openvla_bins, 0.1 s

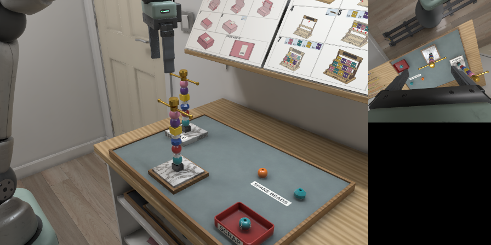R -49 -137 701, 4 89 45, -30 -42 86, 110. Camera 525, -4 -90 -44

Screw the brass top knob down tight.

done
